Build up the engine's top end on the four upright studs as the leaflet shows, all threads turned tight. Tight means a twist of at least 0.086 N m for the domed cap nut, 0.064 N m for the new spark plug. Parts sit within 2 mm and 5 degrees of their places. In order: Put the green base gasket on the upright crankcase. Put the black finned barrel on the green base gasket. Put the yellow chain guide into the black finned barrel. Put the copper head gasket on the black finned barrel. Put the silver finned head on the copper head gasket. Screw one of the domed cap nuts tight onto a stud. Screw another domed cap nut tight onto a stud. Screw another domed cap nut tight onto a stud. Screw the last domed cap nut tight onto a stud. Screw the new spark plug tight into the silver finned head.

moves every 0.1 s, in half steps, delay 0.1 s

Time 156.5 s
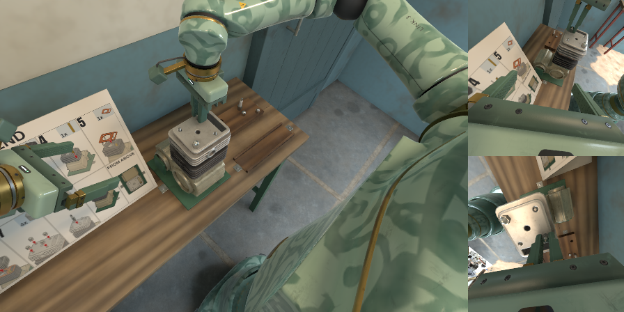C556 R498615351500600500446500584012e566550378 L452612312546559566583499444110e448596209

R502500499498620501500
R502500499500620500500
R502500499499620498500
R502500499499620498500
R502500499500620500500
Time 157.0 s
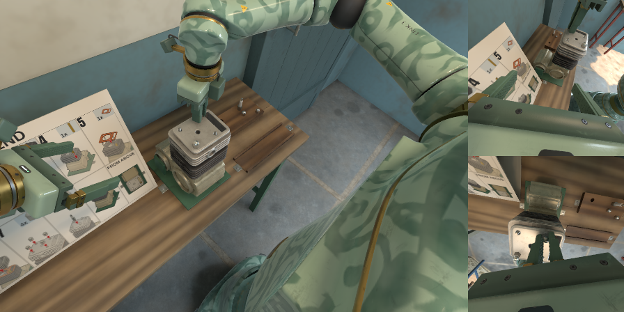C556 R498615351499600500550500587012e566555379 L452612313546559566583499444110e448596209

R502500499500620500500
R502500499500618500500e500532500
R502500499498620501500
R502500499498620501500
R502500499500620500500
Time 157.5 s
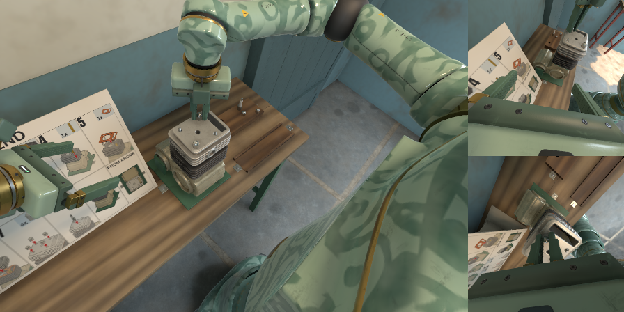C556 R498615352499600500600501496012e566562379 L452612313546559566583499444110e448596209

R502500499500620500500
R502500499498620501500
R502500499498612501500
R502500499500570500500
R502500499500528500500
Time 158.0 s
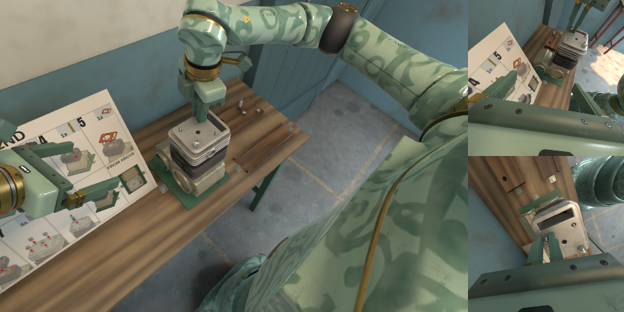C556 R499615351499600500544500410012e566569378 L452612312546559566583499444110e448596209

hold
hold
R502500499500450500511
R502500499500402500500
R500498500500382500500
